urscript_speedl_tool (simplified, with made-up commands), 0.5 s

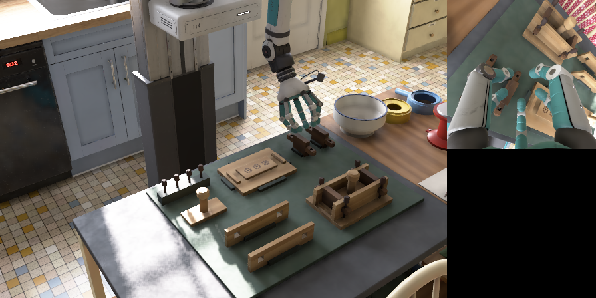R 235 833 1313, 35 78 -53, -93 19 -33, 56, tips 0 -36 147, 34 -11 147, 21 29 146, -21 29 146, -34 -11 146. Base. Camera 956, -1 57 82, 100 2 0

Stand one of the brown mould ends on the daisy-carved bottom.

speedl(in_tool([-0.025, 0.009, 0.025, 0.00, 0.00, 0.00]), a=5)
rq_move(165)
set_thumb([0.000, 0.000, 0.000])
set_index([0.000, 0.000, 0.000])
set_middle([0.000, 0.000, 0.000])
set_ring([0.000, 0.000, 0.000])
set_little([0.000, 0.000, 0.000])
set_base([0.000, 0.000, 0.000])
